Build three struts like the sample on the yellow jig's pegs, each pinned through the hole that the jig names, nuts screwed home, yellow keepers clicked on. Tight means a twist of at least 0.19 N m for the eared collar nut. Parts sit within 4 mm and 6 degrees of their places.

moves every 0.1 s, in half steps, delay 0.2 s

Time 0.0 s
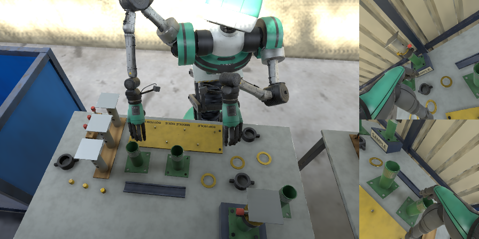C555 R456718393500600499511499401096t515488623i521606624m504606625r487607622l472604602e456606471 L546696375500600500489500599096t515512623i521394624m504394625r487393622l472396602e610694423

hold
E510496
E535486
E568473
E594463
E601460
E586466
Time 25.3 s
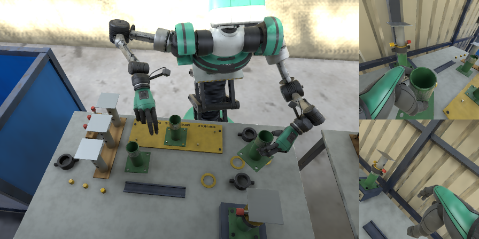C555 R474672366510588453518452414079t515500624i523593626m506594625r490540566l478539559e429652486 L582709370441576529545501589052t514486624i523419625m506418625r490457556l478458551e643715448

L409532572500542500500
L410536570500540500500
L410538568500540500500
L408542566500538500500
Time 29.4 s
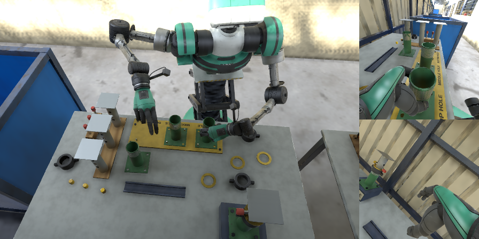C555 R474672366510588453518452414079t515500624i524593626m506594625r490540566l478539559e429652486 L536741408475577559592500539054t515487624i523419625m505418626r490457556l478458551e627722448

Lt500501500i500498500m500498500
Lt500506500i500494500m500495500r500501501l500501501
Lt501511500i500490500m501490500r500501502
Lt501512500i500488500m501489500r500502506l501502505
Lt500507500i500493500m501493500r500501504l501501504
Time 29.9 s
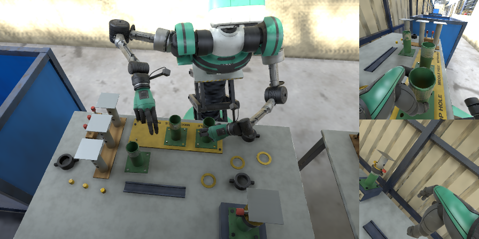C555 R474672367510588453518452414079t515500624i523593626m506594625r490540566l478539559e429652486 L536741408475577559592499539063t514491624i523414625m505413626r490457556l478459551e627722448

Li500499500m501499500r500503504l501502504
Li500502500r500501505l500501504
Lt500499500l500500504
hold
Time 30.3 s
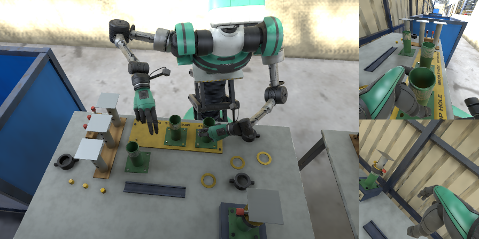C555 R474672367510588453518452414079t515500624i523593626m506594625r490540566l478539559e429652486 L536741408475577559592499539081t515501625i523405626m506405626r490460562l479461556e627722448

hold
Lr500500501
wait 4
L500500500
hold
hold
L500500500
hold
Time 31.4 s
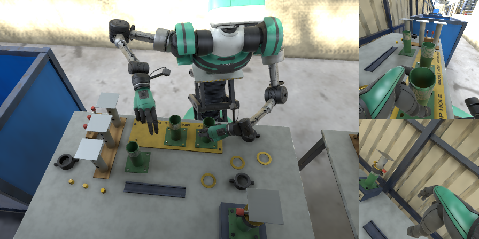C555 R474672367510588453518452414079t515500624i524593626m506594625r490540566l478539559e429652486 L536742408475577559592499539079t515500625i523406626m506406626r490460566l478461560e627722448

hold
R502504498500506498500i500501500 L505484491
R505510494501512494500 L511466477
R509520489501522488500 L518442462496496500500
R514526483502530486500 L526426453492490497500
R514532479502534484500 L540412450487480494500
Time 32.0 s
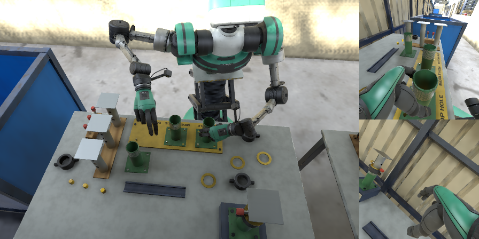C555 R475674365510588453509452413079t515500624i524594626m506594625r490540566l478539559e429653484 L538736404475578558592500540079t515500625i523406626m506406626r490460566l478461560e627720445

R515536478500536482500 L554410454481474492500
R513538477500536480500 L571412462477470491500
R513538477498536480500 L582416471477468491500
R511542475498536480500 L591424478479468492500
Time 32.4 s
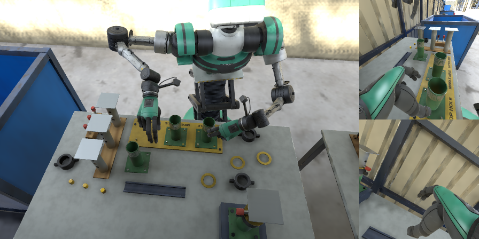C555 R478681361509587451482453413079t515500624i524594626m506594625r490540566l478539559e428657475 L548718394470585543584501555079t515500625i523406626m506406626r490460566l478461560e634714441

R509546473499536478500 L596430485479470492500
R507550471501536476500 L600436489479470492500
R506550468501534476500 L603440494479470492500
R504550468499532476500 L607444496481470492500
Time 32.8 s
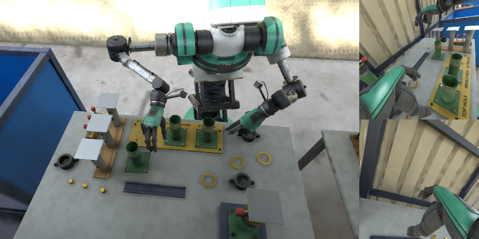C555 R479691355510585449454458422079t515500624i524594626m506594625r490540566l478539559e429663464 L567704389468592522570507571079t515500625i523406626m506406626r490460566l478461560e648709446

R501550470499528478500 L609448498481470492500
R501540476498522482500 L609452500481470492500
R500530482498516486500 L608454502481470492500
R499514490 L608456502481470492500
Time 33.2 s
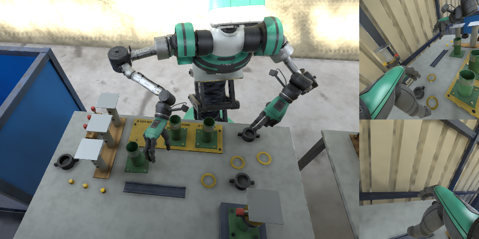C555 R480700349513583446434466433079t515500624i524594626m506594625r490540566l478539559e431670455 L589694388470595502553515583079t515500625i523406626m506406626r490460566l478461560e662704456

L610458504481470492500
L610460504481470492500
L610462504481470492500
L612464505481470492500
